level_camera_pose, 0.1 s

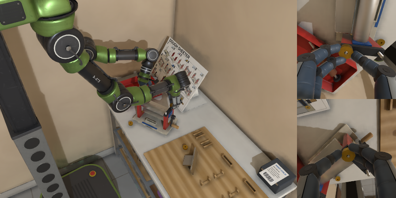R 129 1073 1092, 0 100 0, 36 0 -93, 16, tips 0 -16 145, 12 12 146, -12 20 147. L -29 1073 1182, -1 100 0, -51 0 -86, 12, tips 0 17 144, 12 -18 146, -12 -7 144. Base. Camera 1223, 0 69 73, 100 0 0
R532768523500600500536500407016t500500500i500500500m500500500 L493768546499600500449500414012t500500500i500500500m500500500 B500500500

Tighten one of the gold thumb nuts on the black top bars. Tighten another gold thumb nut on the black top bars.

R531768523500600500503500400001t500504499i500502501m500494498 L494768545500600500448500414000t500485494i500520492m500497501
